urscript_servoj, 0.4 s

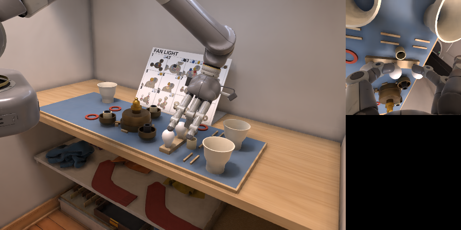R joints -17 54 -39 88 13 77 96, 604 -81 91, -23 6 -97, -85 -50 17, 40, tips 0 -33 158, 30 124 157, 0 30 160, -30 125 157. Torso joints 790. Base. Camera 77 -646 440, 57 73 -38, 80 -60 6
servoj([-0.2925, 0.9464, -0.6743, 1.5363, 0.2270, 1.3436, 1.6752])
rq_move(189)
set_thumb([0.000, -0.033, 0.158])
set_index([0.030, 0.124, 0.157])
set_middle([0.000, 0.030, 0.160])
set_ring([-0.030, 0.125, 0.157])
set_torso([0.790])
set_base([0.000, 0.000, 0.0000])

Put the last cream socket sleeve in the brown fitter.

servoj([-0.2688, 0.9963, -0.6596, 1.5205, 0.2622, 1.3190, 1.6819])
rq_move(188)
set_thumb([0.000, -0.033, 0.157])
set_index([0.030, 0.124, 0.158])
set_middle([0.000, 0.030, 0.159])
set_ring([-0.030, 0.124, 0.157])
set_base([0.000, 0.000, -0.0004])
